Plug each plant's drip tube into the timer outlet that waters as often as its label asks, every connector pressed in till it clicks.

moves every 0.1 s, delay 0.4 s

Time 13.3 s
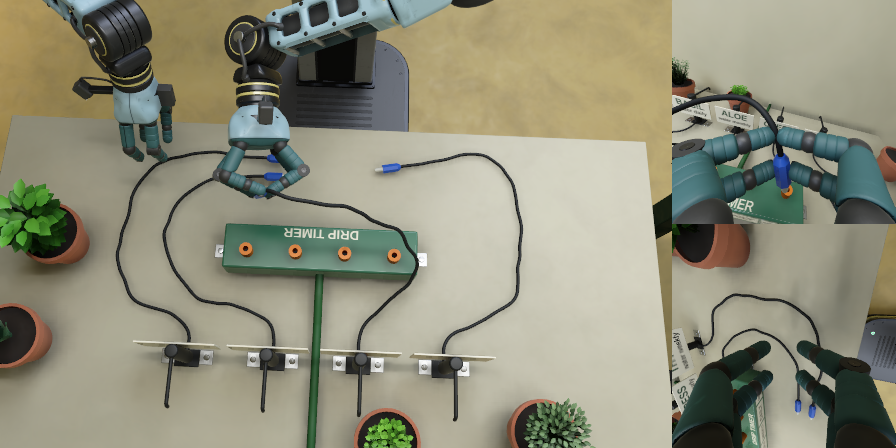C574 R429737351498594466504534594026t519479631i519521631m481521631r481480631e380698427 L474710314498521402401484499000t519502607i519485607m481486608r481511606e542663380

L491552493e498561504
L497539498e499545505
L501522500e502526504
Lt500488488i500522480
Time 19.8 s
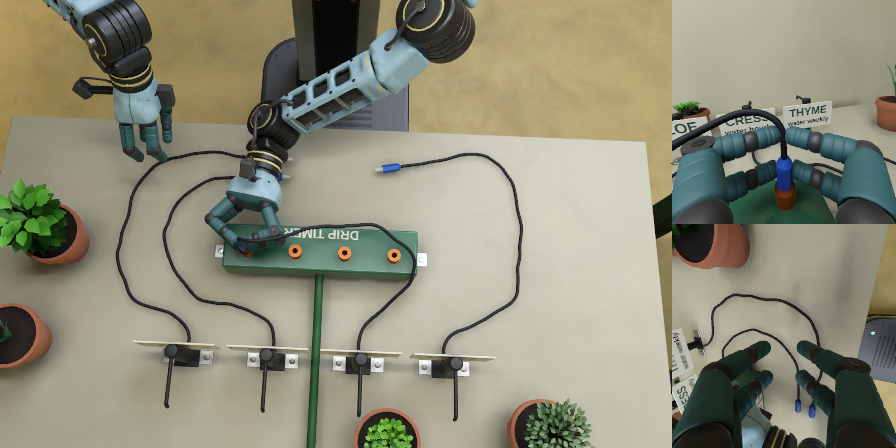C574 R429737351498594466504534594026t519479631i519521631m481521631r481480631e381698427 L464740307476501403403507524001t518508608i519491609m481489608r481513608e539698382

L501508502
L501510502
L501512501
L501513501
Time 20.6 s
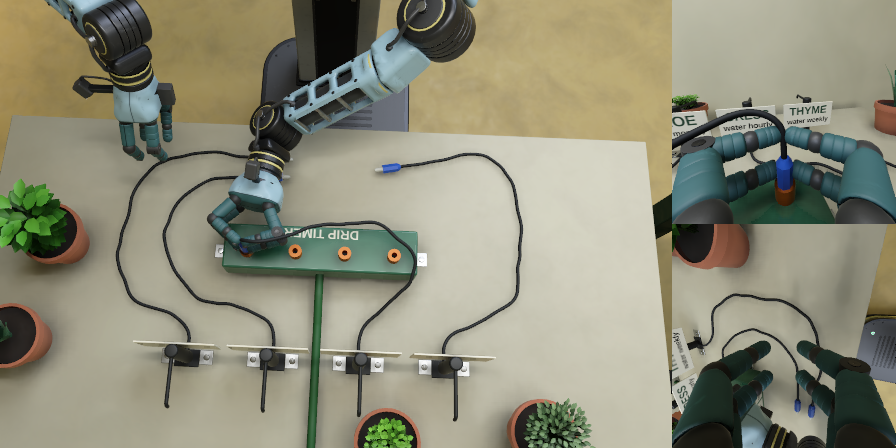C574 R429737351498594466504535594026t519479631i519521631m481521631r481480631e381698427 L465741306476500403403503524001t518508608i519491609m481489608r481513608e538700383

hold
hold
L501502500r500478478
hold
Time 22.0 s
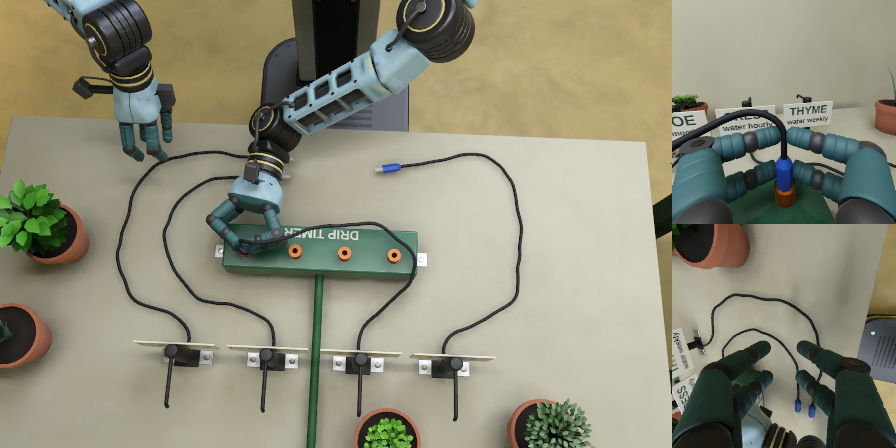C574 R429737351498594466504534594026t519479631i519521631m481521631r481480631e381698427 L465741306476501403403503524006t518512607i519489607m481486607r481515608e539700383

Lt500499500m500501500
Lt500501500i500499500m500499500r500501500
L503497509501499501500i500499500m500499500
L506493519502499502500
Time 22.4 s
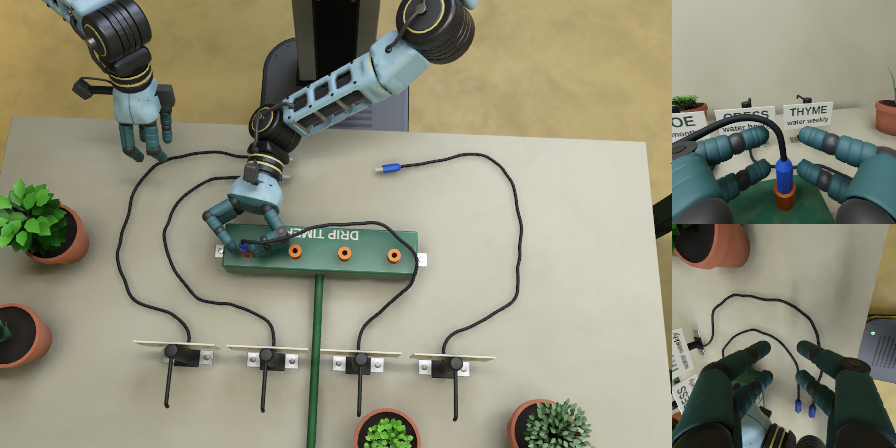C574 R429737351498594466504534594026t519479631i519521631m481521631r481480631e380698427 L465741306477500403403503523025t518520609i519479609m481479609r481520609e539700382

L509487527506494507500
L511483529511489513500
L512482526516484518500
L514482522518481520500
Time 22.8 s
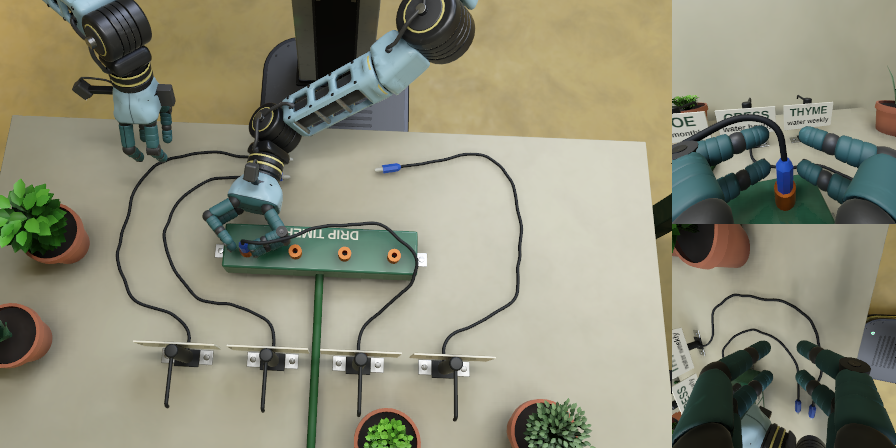C574 R429737351498594466504534594026t519479631i519521631m481521631r481480631e380698427 L465740307477501403403502523026t518521609i519479609m481479609r481521609e540699382

R504500501 L515484518519480521500
R510499500501500500500 L517485516519480521500
R518499499502500500500 L519486514520480522500
R525498498503500500500 L521486513520480522500
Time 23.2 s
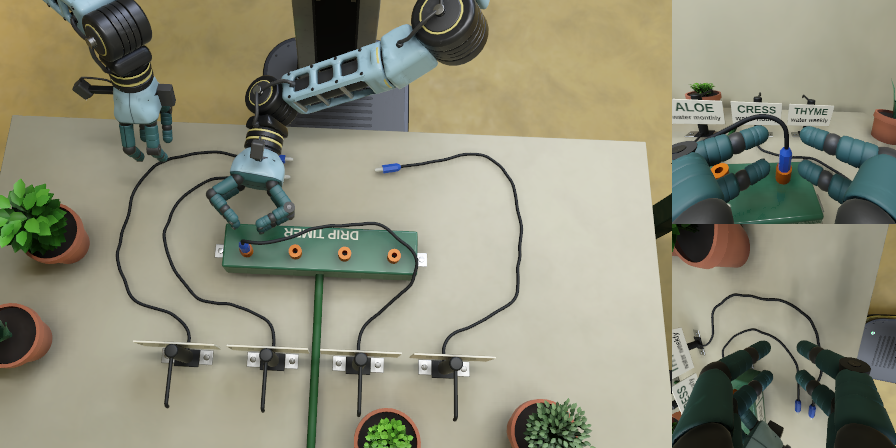C574 R429737351498594466504534594026t519479631i519521631m481521631r481480631e381698427 L469735316490514401402483507026t518521609i519479609m481479609r481521609e544697380

R528499498505500500500 L524487512520480522500
R530499498506500500500 L527489512519480521500
R530499498507500500500 L531490511519480521500
R530498498507500500500 L534491511519480521500
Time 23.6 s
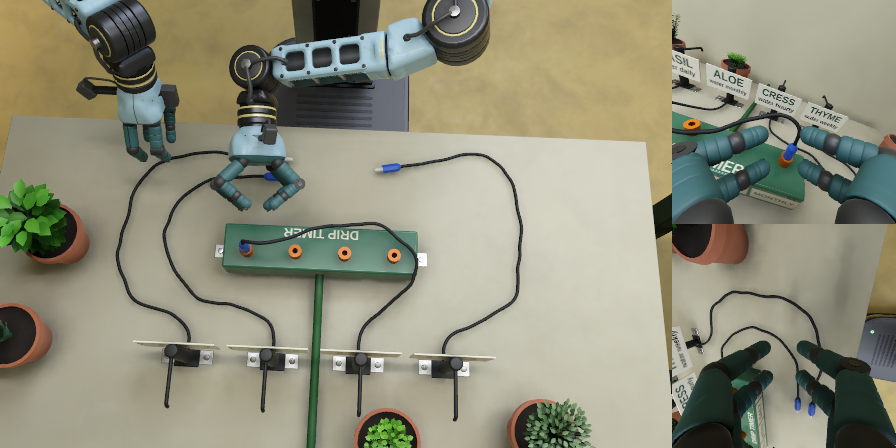C574 R432737351499594467504533594026t519479631i519521631m481521631r481480631e383701423 L474731321504532405409463483026t518521609i519479609m481479609r481521609e547697379

R530498498508499500500 L538492511520481521500
R530499498508499500500 L542494511519481521500
R529500498509499500500e525502473 L547495512519481520500
R529500498510500499500e522496474 L551497512518481520500
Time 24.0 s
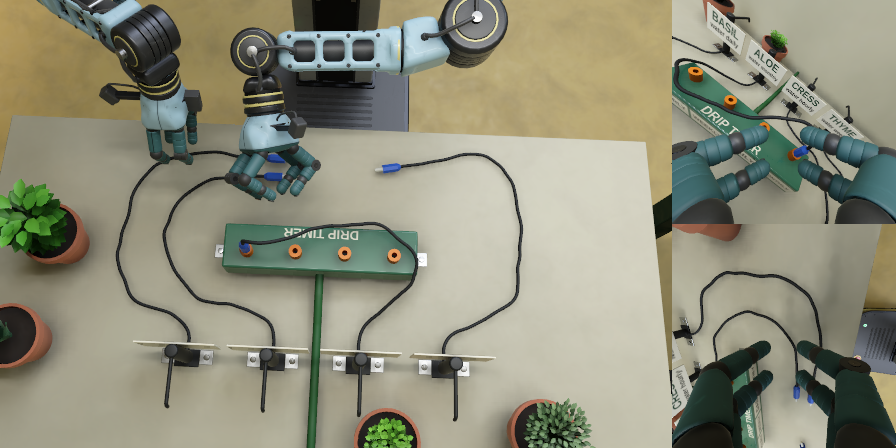C574 R442737350499596474504526596026t519479631i519521631m481521631r481480631e390705413 L483728325514554417426449455026t518521609i519479609m481479609r481521609e553698379

R528501498510500499500e521491475 L556500513518482519500
R527502498510500499500e520488476 L561502513517483518500
R526505498511500500500e520487478 L565504514515485516500e556510517
R525507498511500500500e520487479 L568506514514486514500e562502521
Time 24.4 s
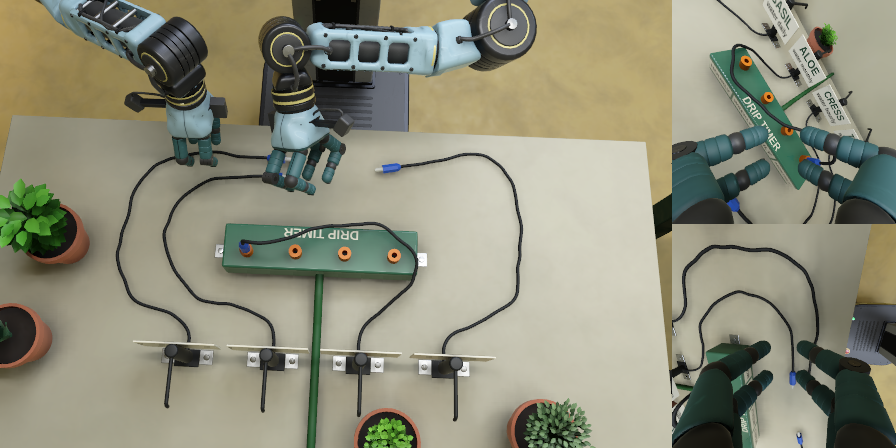C574 R451737349499599483503517599026t519479631i519521631m481521631r481480631e398706405 L497727328514574434451447430026t518521609i519479609m481479609r481521609e565702379

R524510498511500500500e520488481 L570508514512488512500e563499526
R522514498510500499500e519489483 L570510515511489511500
R520518498508500499500 L571512515509491509500
R516522499506500499500 L571513515508493507500
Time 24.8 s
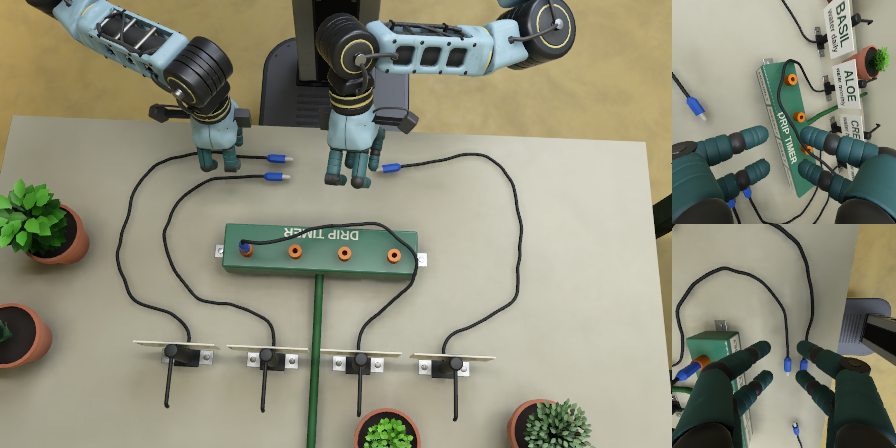C574 R461738348499600498503502600026t519479631i519521631m481521631r481480631e404702397 L519728334507588453478455413026t518521609i519479609m481479609r481521609e583706385

R512525500 L571514515505495505500
R508527501502500500500 L570514515
R504524501 L559512514
R502519501 L545510511
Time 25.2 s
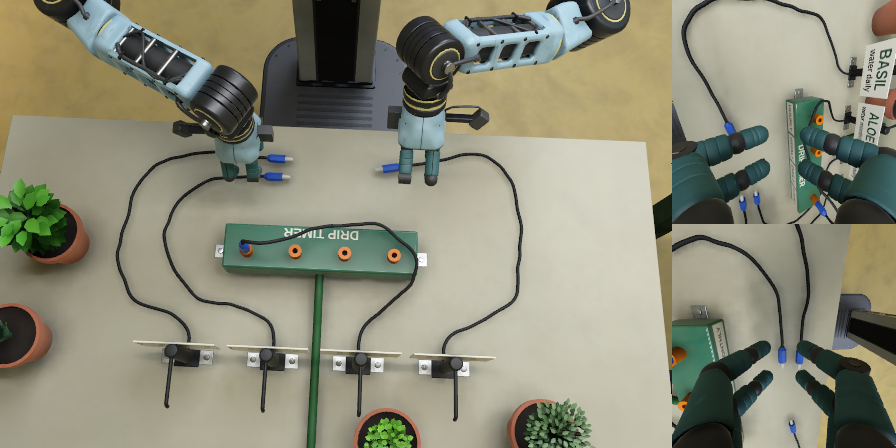C574 R467743347500600508504492600026t519479631i519521631m481521631r481480631e410699392 L539731338501593462492462408026t518521609i519479609m481479609r481521609e603705397

R500512501 L528506507501500499500
hold
hold
hold
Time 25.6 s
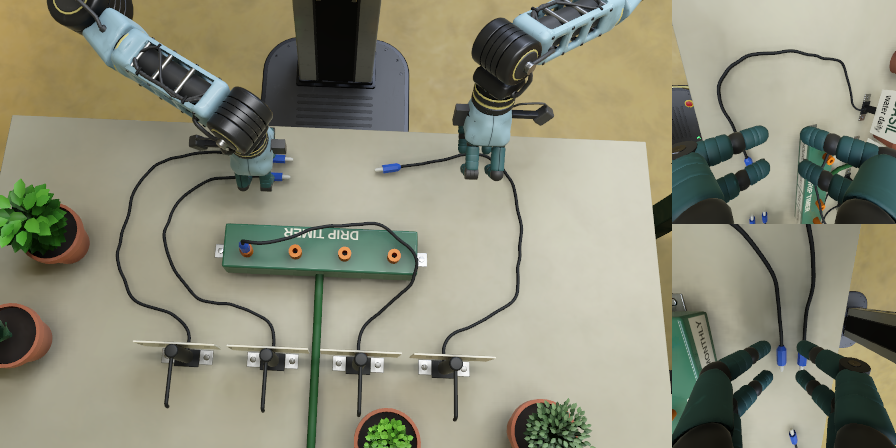C574 R470752347500599511503489599026t519479631i519521631m481521631r481480631e413703392 L561736342499594465496465406026t518521609i519479609m481479609r481521609e618700413

R499499501
hold
hold
hold
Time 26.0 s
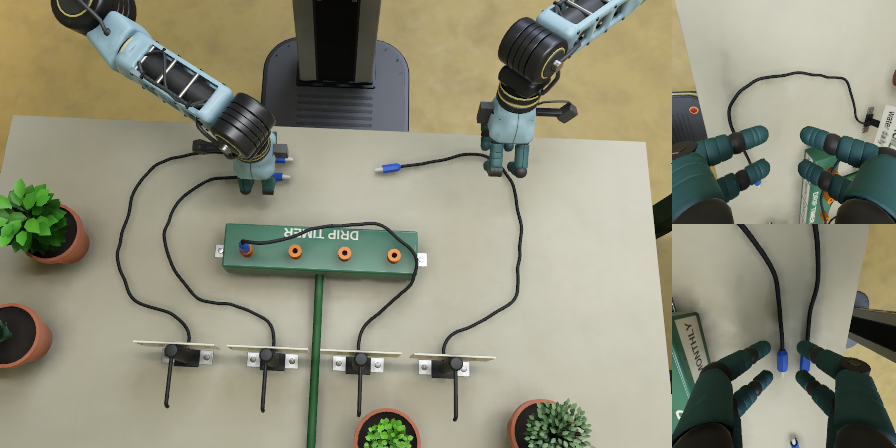C574 R470754347500599510503490599026t519479631i519521631m481521631r481480631e413703392 L567737343499594466496466406026t518521609i519479609m481479609r481521609e620699416

R498500501 L498499501
hold
hold
R499499501
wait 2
R500506500t500502500i500499500m500498500r500502500
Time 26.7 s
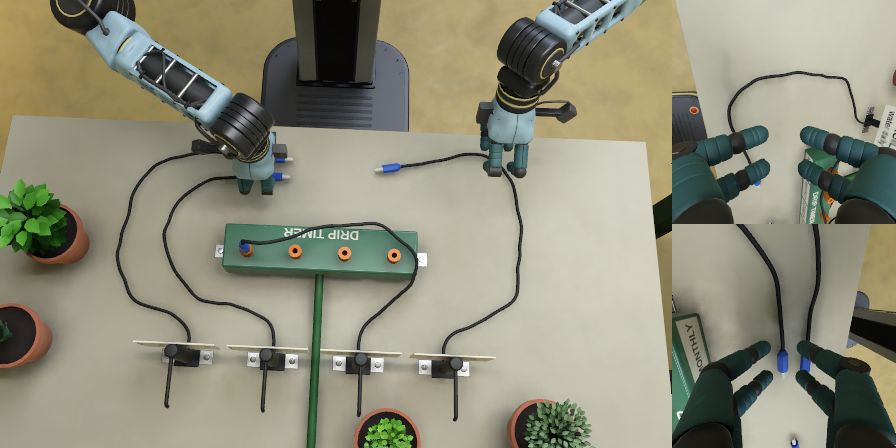C574 R470754347500599510503490599026t519479631i519521631m481521631r481480631e413703392 L566737343500594466496466406026t518521609i519479609m481479609r481521609e620699415

R500512500500499499500t500507498i500491497m500490497r500510497
R501517501t500503500i500497500m500497500r500502500
R500518502t500507498i500490497m500489497r500511497
R500517503t500499501i500502501m500503501r500497501
R500514503i500502501m500503501
R500510502
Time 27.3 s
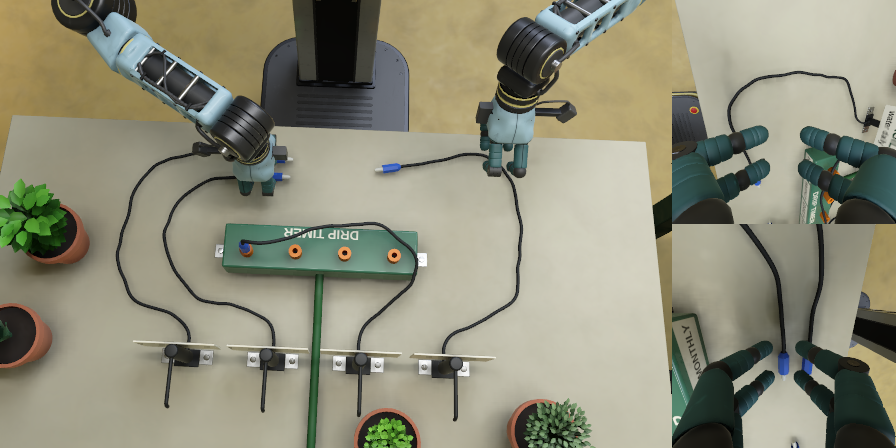C574 R470757347500599511503489599017t519483630i519516630m481515630r481485630e413704393 L566737343500594466496466406026t518521609i519479609m481479609r481521609e620699415

R500507501t500504500i500497501m500497501r500503501
R499505501t500505500
Rt500505500m500495500
R499505502t500505500i500495500m500499500r500501500
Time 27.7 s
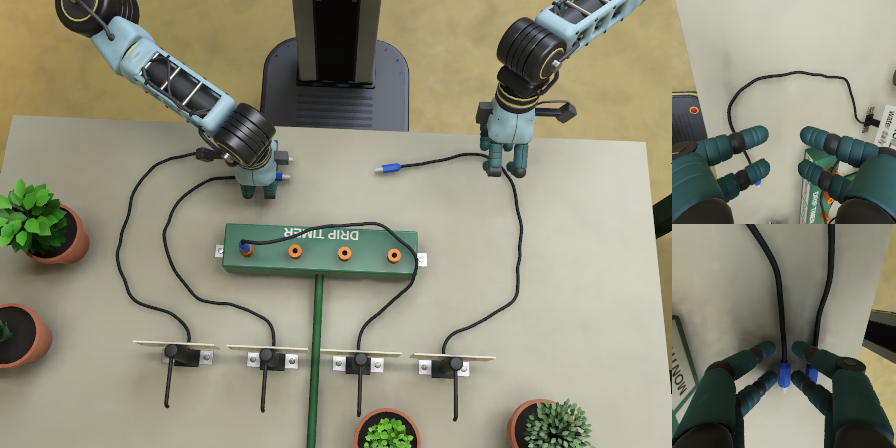C574 R471762347501599511503489599018t519483631i519517631m481517631r481483631e413706393 L566737343500594466496466406026t518521609i519479609m481479609r481521609e620699415

Rt500505500i500495500m500500499r500499500
Rt500505500i500495500
R499505502t500504500i500495500
Rt500505500i500495500
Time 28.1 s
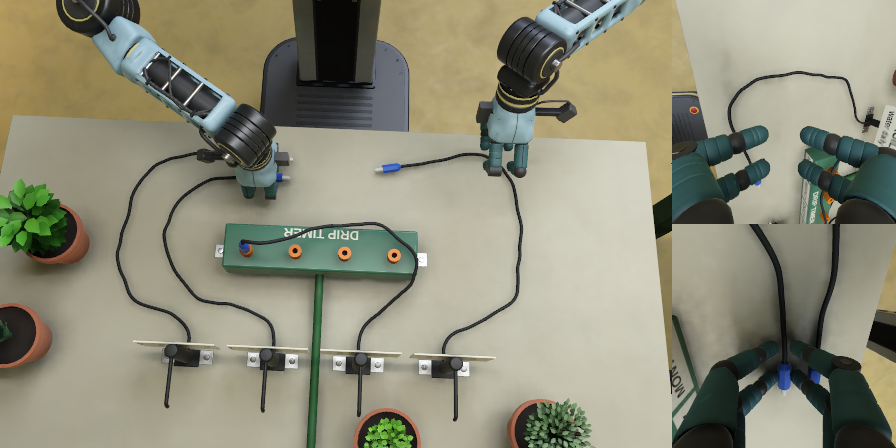C574 R471762347501600510503490599006t519489631i519512631m481515632r481485631e413707394 L566737343499594466496466406026t518521609i519479609m481479609r481521609e620699415

Ri500494500
Rt500506500i500498499
Rt500508496i500487494m500489496r500510496
Rt500521488i500467479m500469484r500530484
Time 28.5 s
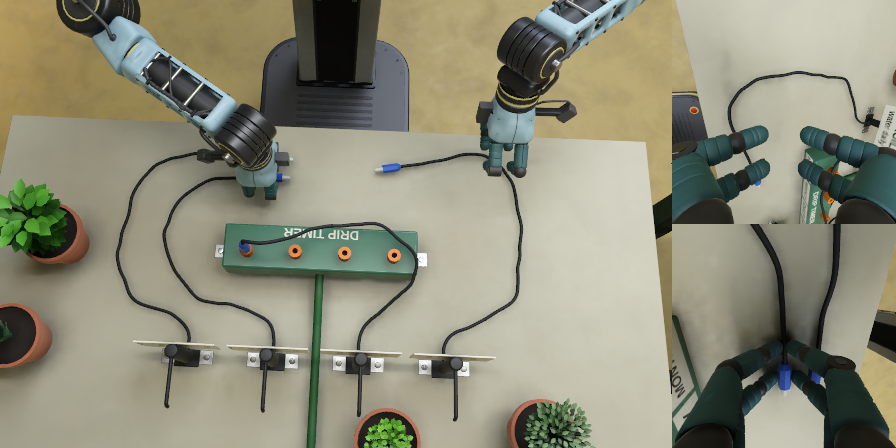C574 R471762347500600510502490600002t519492631i519510632m481516631r481486631e414707393 L566737343499594466496466406026t518521609i519479609m481479609r481521609e620699415

Rt500531477i500453460m500456467r500544467
R499498503t500534474i500451454m500454461r500545461
R499485503m500455461
R501466501498498501500
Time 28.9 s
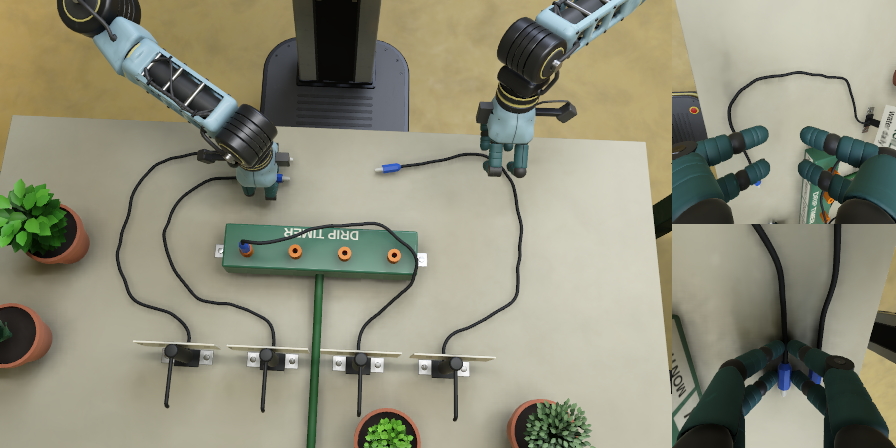C574 R471762347500600510502490600001t519493631i519510632m481513630r481487630e414707393 L566737343499594466496466406026t518521609i519479609m481479609r481521609e620699415

R504446499495495504500
R508435497492492507500e507469485
R512432495489488509500e509456482
R516434492486485511500e513447481
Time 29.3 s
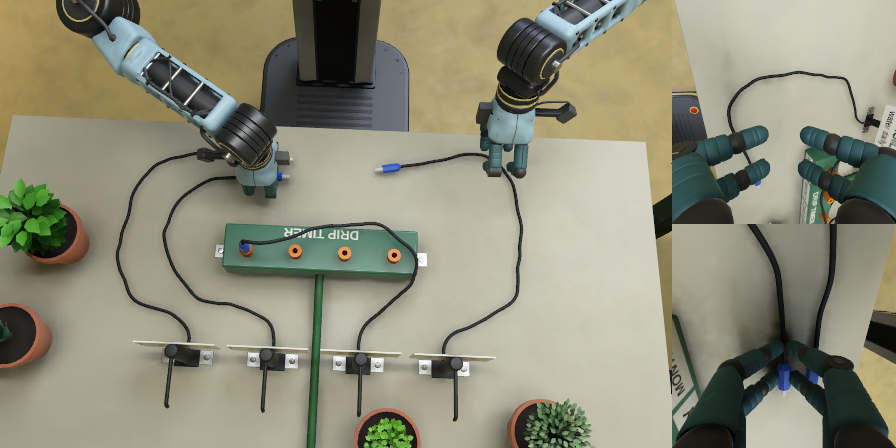C574 R471759347500600510502490600000t519493631i519509632m481512630r481488630e413705393 L566737343500594466496466406026t518521609i519479609m481479609r481521609e620699415

R519439490484483513500e519442482
R522445488483482514500e524444485 Le499499498
R523451487482481515500e527445489
R525458486481480516500e528452493
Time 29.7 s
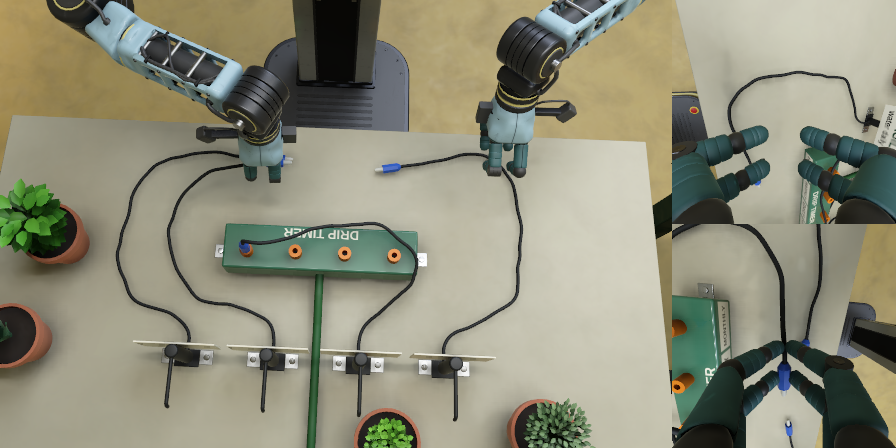C574 R474737345491600497490502600000t519493631i519509632m481512630r481488630e415693388 L566737343500594466496466406026t518521609i519479609m481479609r481521609e620699415

R526463486480479516500
R527469485479478516500
R527474484479478516500
R528478484479478517500
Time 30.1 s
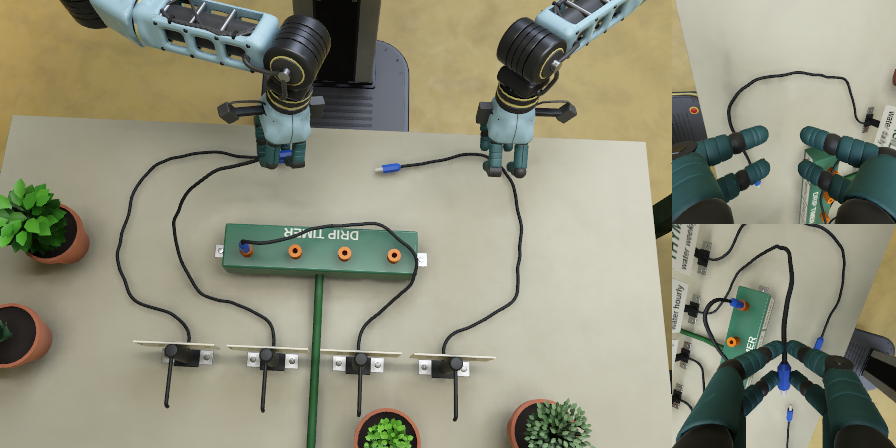C574 R482720340477594474468518593000t519493631i519509632m481512630r481488630e424674384 L566737343500594466496466406026t518521609i519479609m481479609r481521609e620698415

R528482484479478517500
R529487484478478517500
R528491483478478516500
R528495483478477516500
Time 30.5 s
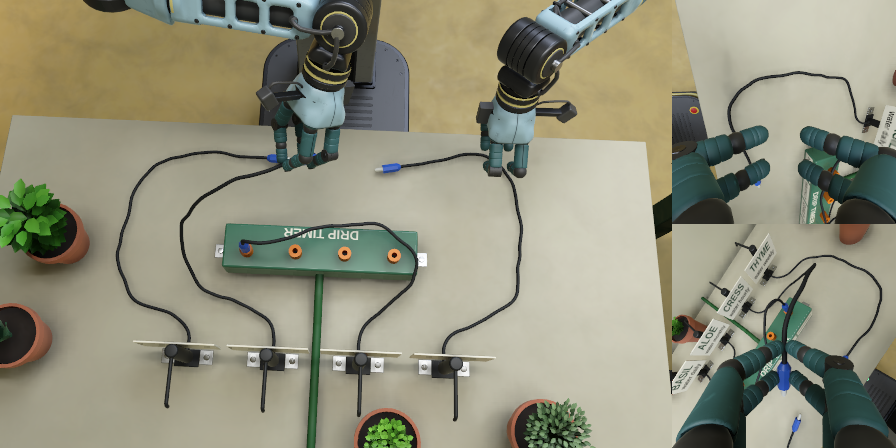C574 R492710333470577443438530573000t519493631i519509632m481512630r481488630e433666383 L566737343500594466496466406026t518521609i519479609m481479609r481521609e620698415

R528499482479477516500
R528503482479477517500
R528506482479477517500
R529512482479477516500
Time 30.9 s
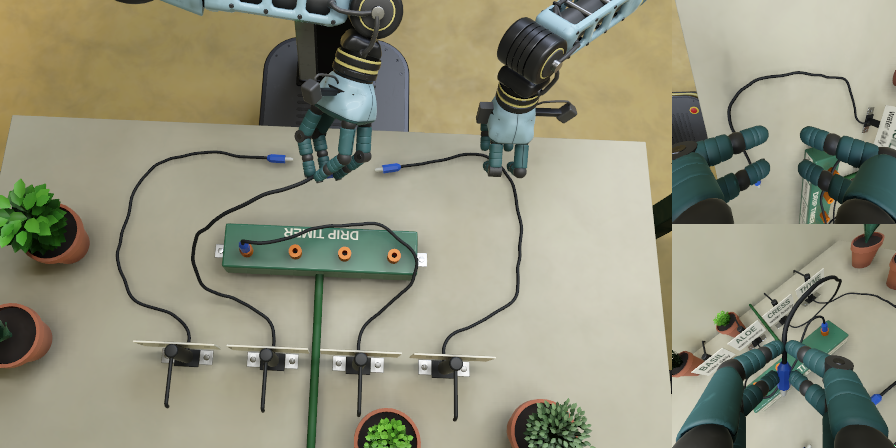C574 R501706327474557422419531550000t519493631i519509632m481512630r481488630e441662383 L566737343500594466496466406026t518521609i519479609m481479609r481521609e620698415

R529517481479477516500
R528525481479478516500
R527533481480479516500e521526498
R525543483482481514500e519541497
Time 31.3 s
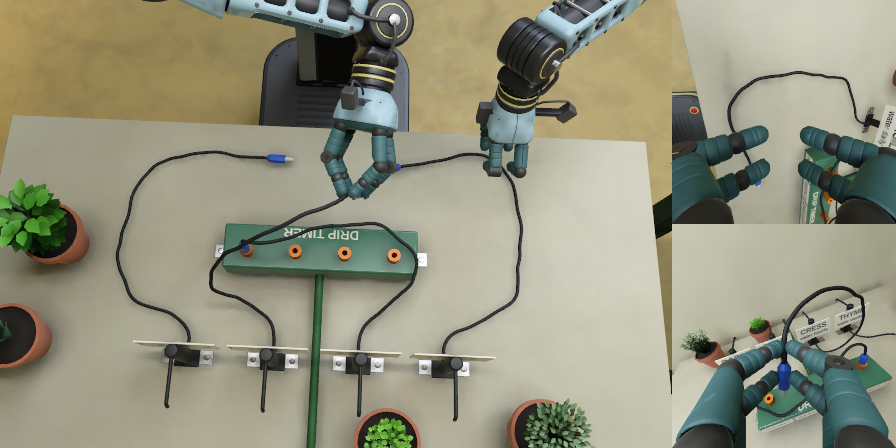C574 R511707320487532406405522521000t519493631i519509632m481512630r481488630e447662383 L566737343500594466496466406026t518521609i519479609m481479609r481521609e620698415

R522555485487485510500e514559498 Le500500500
R516557490492490506500e511563500
R509550495496494503500e507554503
R503535499e502536504
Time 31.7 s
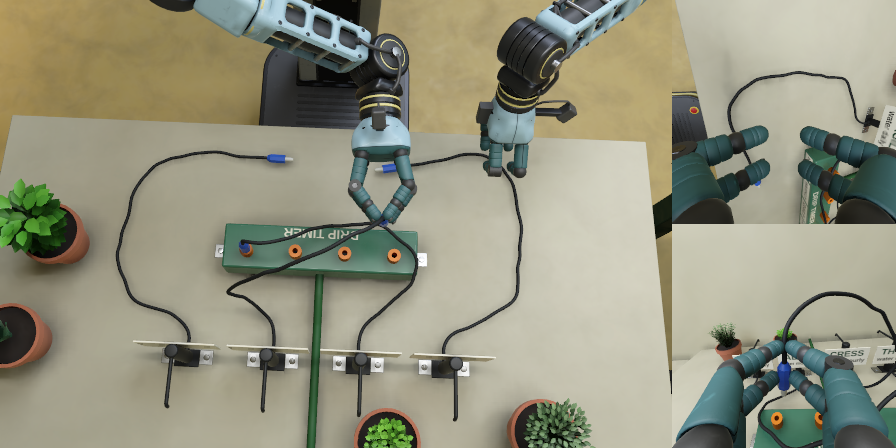C574 R522718312509507401400503492000t519493631i519509632m481512630r481488630e454670382 L566737343500594466496466406026t518521609i519479609m481479609r481521609e620698415

hold
hold
R498502501
hold
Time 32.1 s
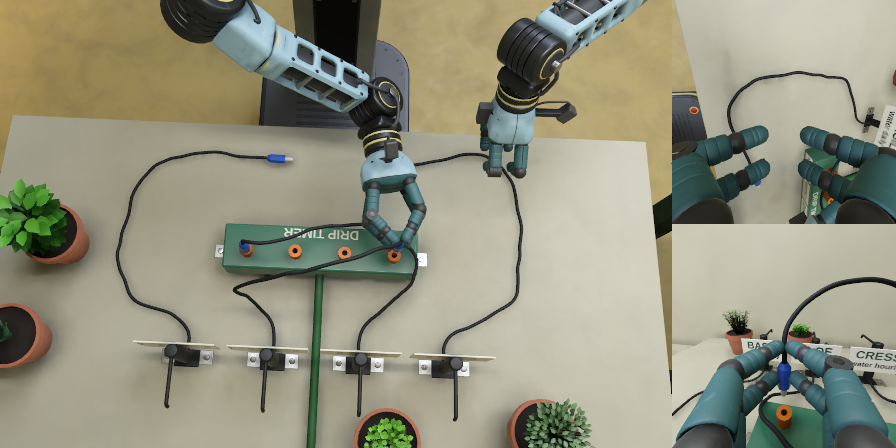C574 R526733310515502401401499485000t519493631i519509632m481512630r481488630e457687383 L566737343499594466496466406026t518521609i519479609m481479609r481521609e620698415

hold
hold
hold
hold
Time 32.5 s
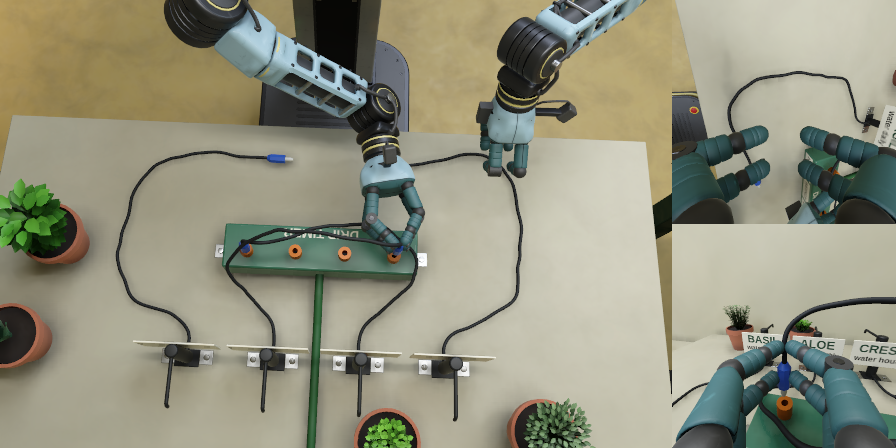C574 R526734310515502401401499485000t519493631i519509632m481512630r481488630e457689383 L566737343499594466496466406026t518521609i519479609m481479609r481521609e620698415

R499501501499501501500
R499504500498501501500e502512502
R499505500497501501500e501515503
R498506501497500501500e499516503
R498506501
R498507501
R499507501
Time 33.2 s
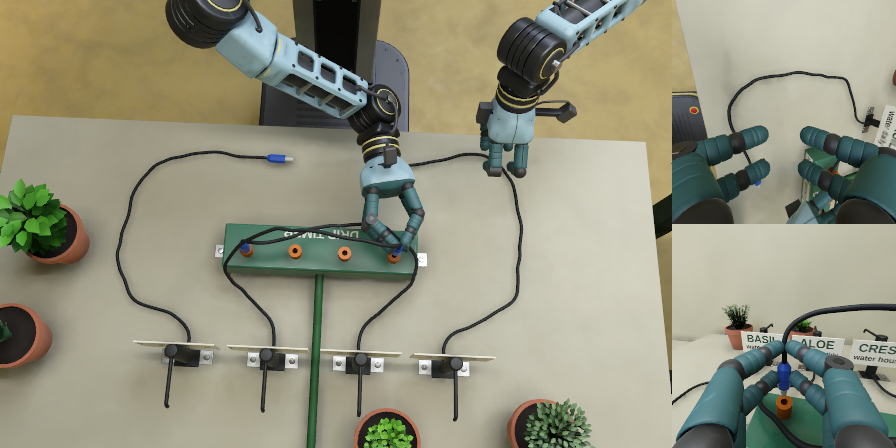C574 R526735310515501401401498485000t519493631i519509632m481512630r481488630e457692383 L566737343499594466496466406026t518521609i519479609m481479609r481521609e620698415

R499506501
R500507502500500500500
R499509501e500511503
R499511500e500514503
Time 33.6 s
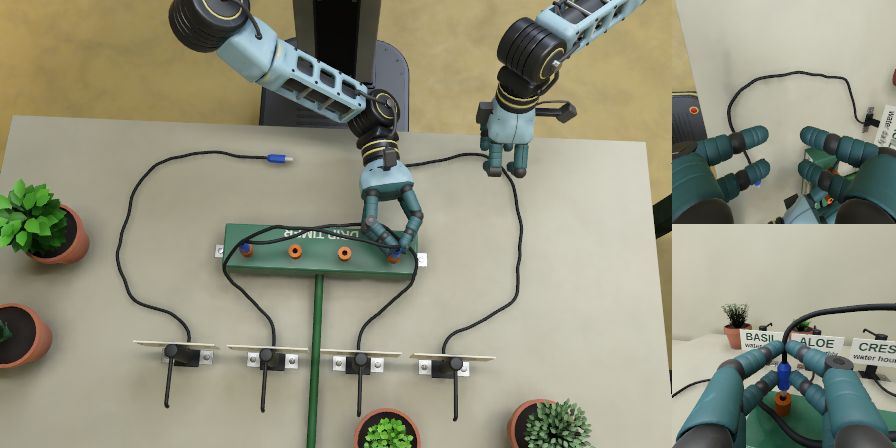C574 R526738310515499401401497485000t519493631i519509632m481512630r481488630e457695384 L566737343499594466496466406026t518521609i519479609m481479609r481521609e620698415

R499514500e498515504
R499516500
R499518499
R499520498
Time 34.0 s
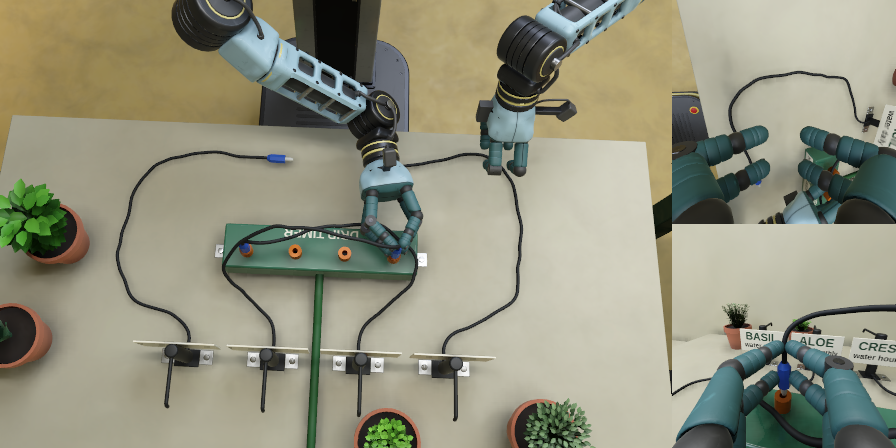C574 R526738310514497401401497486000t519493631i519509632m481512630r481488630e458697385 L566737344500594466496466406026t518521609i519479609m481479609r481521609e620698415

R499501497502500500500
hold
L499502495
hold
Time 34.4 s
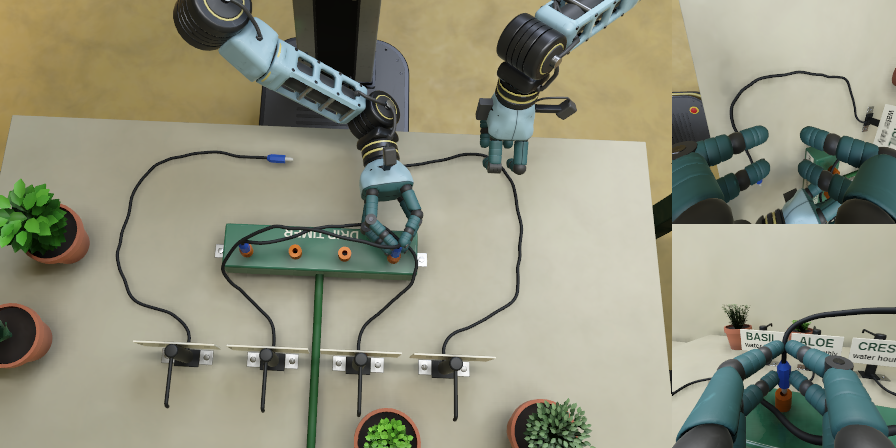C574 R526739311514496401401496486000t519493631i519509632m481512630r481488630e458700386 L566737345499594465496465406026t518521609i519479609m481479609r481521609e620698415

hold
hold
R498500500501500500500
R498498500
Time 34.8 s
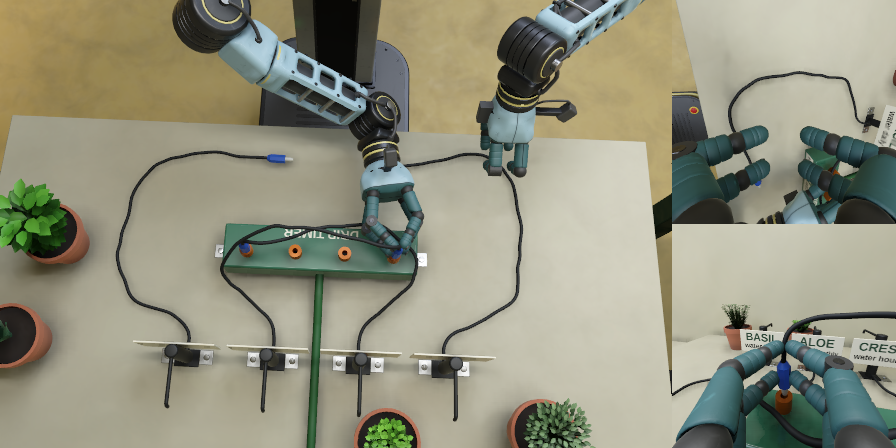C574 R526738310514497401401496486000t519493631i519509632m481512630r481488630e457698385 L566737343499594466496466406026t518521609i519479609m481479609r481521609e620698415

R498495500
R499493501
hold
hold
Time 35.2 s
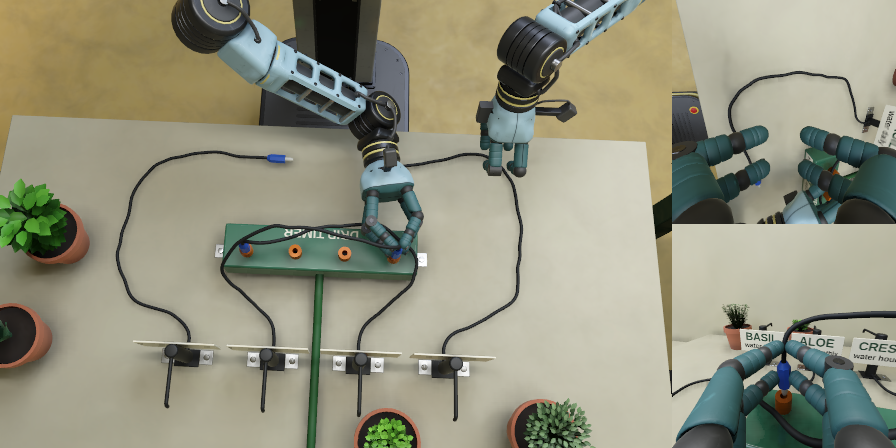C574 R526738310514498401401497486000t519493631i519509632m481512630r481488630e456698385 L566737343499594466496466406026t518521609i519479609m481479609r481521609e620698415

hold
hold
hold
R499500500501500499500
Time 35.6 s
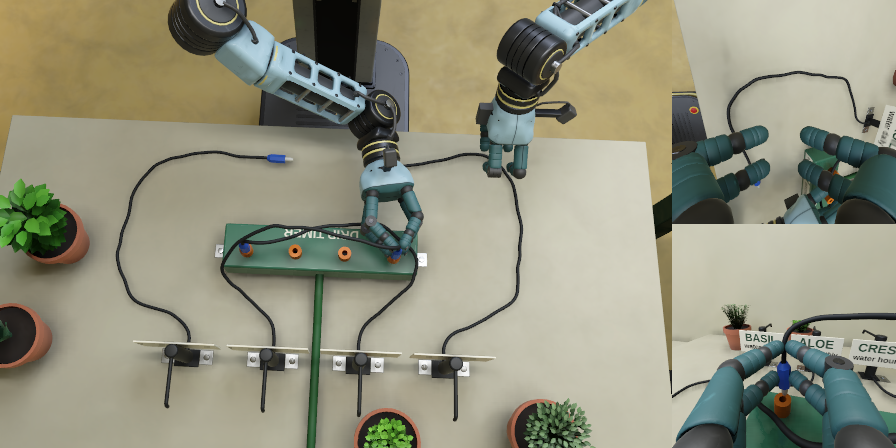C574 R526737310514498401401497486000t519493631i519509632m481512630r481488630e456697384 L566737343500594466496466406026t518521609i519479609m481479609r481521609e620698415

R498500500502500498500
R498500500503499498500
R498500501503499497500
R499501501
R499503501502500498500
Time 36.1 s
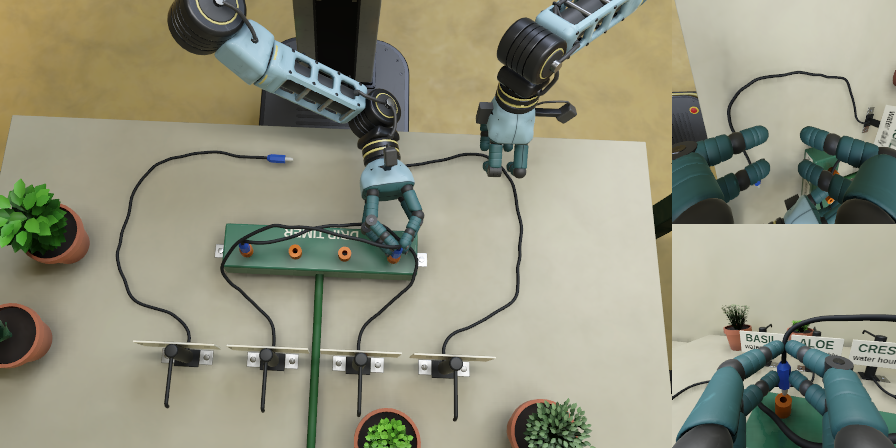C574 R526737310514499401401498486000t519493631i519509632m481512630r481488630e456697384 L566737343499594466496466406026t518521609i519479609m481479609r481521609e620698415

R499505501
R499506501
R499507501
R499509501
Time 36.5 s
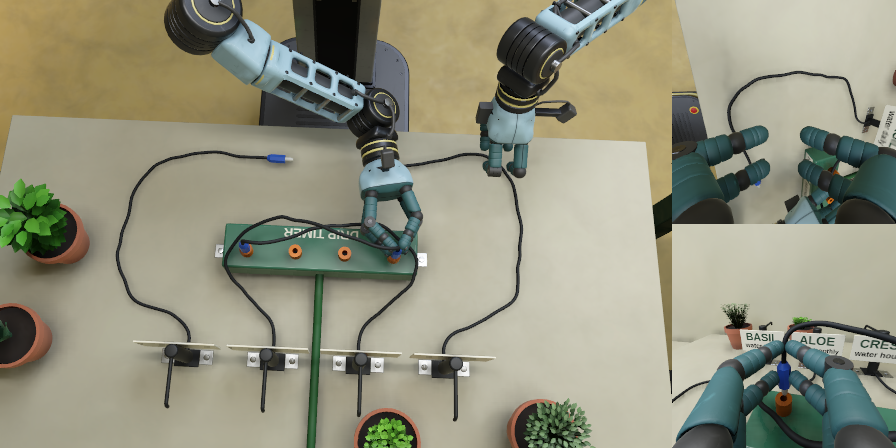C574 R525737309515502401401501485000t519493631i519509632m481512630r481488630e455697384 L566737343499594466496466406026t518521609i519479609m481479609r481521609e620698415

R499511501
R499513500
R499515500
R499517499
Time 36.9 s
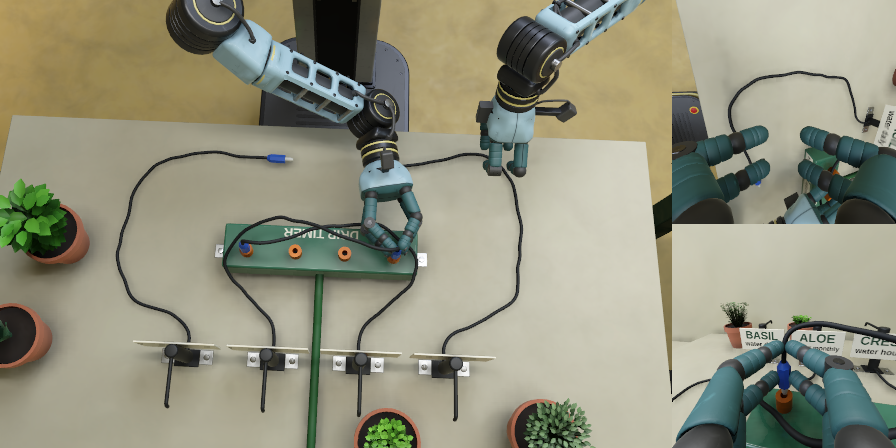C574 R525738310515501401401501485000t519493631i519509632m481512630r481488630e455698384 L566737344500594466496466406026t518521609i519479609m481479609r481521609e620698415

R499519499
R499501497502500500500
hold
hold
